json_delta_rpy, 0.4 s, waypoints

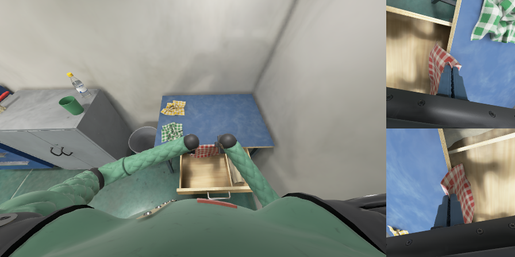R 538 -201 873, 37 0 -93, -93 2 -37, 2. L 544 -11 873, 37 -1 -93, 93 -3 37, 2. Base. Camera 133 -5 1655, 58 -3 -81, -5 -100 0

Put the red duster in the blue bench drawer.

{"right": {"position": {"x": -94.0, "y": -0.5, "z": -82.9}, "rotation": {"roll": -0.3, "pitch": 6.6, "yaw": -0.2}, "grip": 0.01}, "left": {"position": {"x": -94.8, "y": 0.9, "z": -83.1}, "rotation": {"roll": 0.5, "pitch": 6.7, "yaw": -0.2}, "grip": 0.01}}
